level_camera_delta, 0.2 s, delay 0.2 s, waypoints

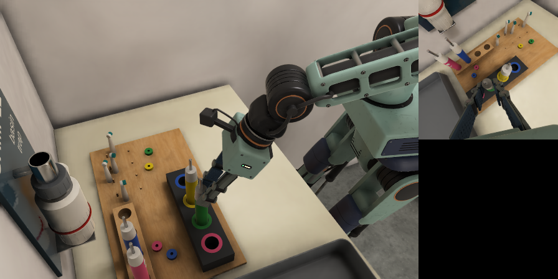R -5 564 408, -45 90 1, 1 -1 100, 26. Base. Camera 721, 0 71 70, 100 0 0

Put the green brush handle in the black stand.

R500508500500500500514 B500500500
